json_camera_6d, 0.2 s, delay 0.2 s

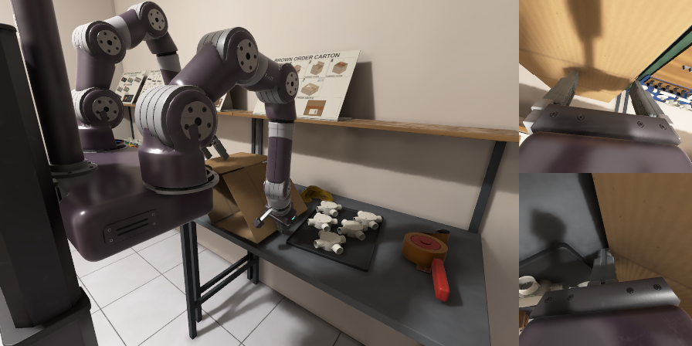R 83 193 845, 15 69 71, -74 -39 54, 0. L -175 -69 993, 43 67 60, -77 -7 63, 94. Base. Camera 456, 2 -95 -30
{"right": {"position": [0.083, 0.193, 0.845], "rotation": [-0.651, 0.607, -0.456, -0.744, -0.392, 0.541], "gripper": 0.000}, "left": {"position": [-0.175, -0.069, 0.993], "rotation": [-0.463, 0.739, -0.490, -0.773, -0.065, 0.631], "gripper": 0.094}, "base": [0.000, 0.000, 0.000]}

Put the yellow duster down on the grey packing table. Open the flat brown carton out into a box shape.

{"right": {"position": [0.085, 0.192, 0.844], "rotation": [-0.731, 0.554, -0.398, -0.682, -0.595, 0.424], "gripper": 0.000}, "left": {"position": [-0.117, -0.086, 0.937], "rotation": [-0.430, 0.777, -0.461, -0.763, -0.040, 0.645], "gripper": 0.094}, "base": [0.000, 0.000, 0.000]}
